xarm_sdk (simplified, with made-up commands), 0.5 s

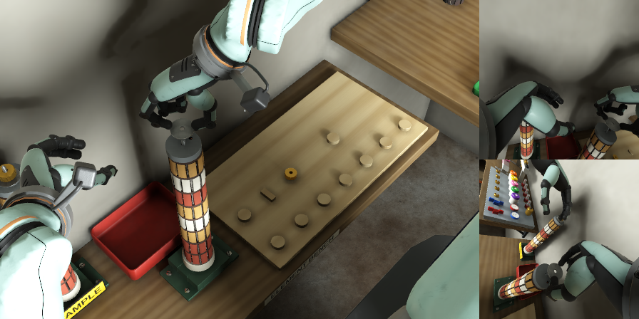R 454 63 347, 0 -1 -100, 77 64 -1, 14, tips 13 20 91, 14 56 92, 6 37 53. L 470 183 380, 8 -82 -57, -100 -9 -1, 40, tips 13 -13 104, 18 -65 105, 4 -66 105. Base. Camera 32 378 949, 44 -43 -79, -71 -70 -2
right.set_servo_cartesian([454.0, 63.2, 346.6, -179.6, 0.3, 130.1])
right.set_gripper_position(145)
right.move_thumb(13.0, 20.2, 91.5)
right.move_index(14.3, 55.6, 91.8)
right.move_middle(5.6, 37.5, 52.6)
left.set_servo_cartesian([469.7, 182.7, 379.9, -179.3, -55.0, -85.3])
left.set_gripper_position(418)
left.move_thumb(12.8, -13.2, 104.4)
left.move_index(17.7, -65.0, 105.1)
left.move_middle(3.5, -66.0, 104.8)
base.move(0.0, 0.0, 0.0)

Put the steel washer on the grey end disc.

right.set_servo_cartesian([453.9, 61.7, 346.2, -180.0, 0.2, 130.1])
right.set_gripper_position(0)
right.move_thumb(12.5, 24.1, 89.1)
right.move_index(15.4, 47.3, 88.4)
right.move_middle(5.6, 37.5, 52.5)
left.set_servo_cartesian([469.2, 181.2, 380.4, -179.2, -54.9, -85.4])
left.set_gripper_position(424)
left.move_thumb(12.3, -12.6, 103.9)
left.move_index(17.7, -65.3, 105.1)
left.move_middle(3.5, -66.2, 104.8)
base.move(-0.1, 0.1, 0.0)
